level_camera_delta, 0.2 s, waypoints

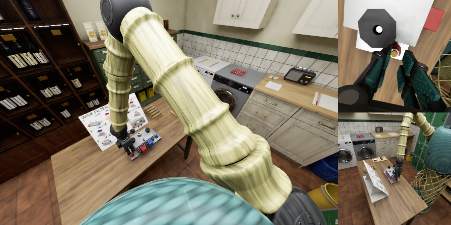R -265 707 363, 0 100 0, 69 0 -73, 22. Base. Camera 812, 0 70 71, 100 0 0

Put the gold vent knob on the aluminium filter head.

R500464500500500500500 B500500500
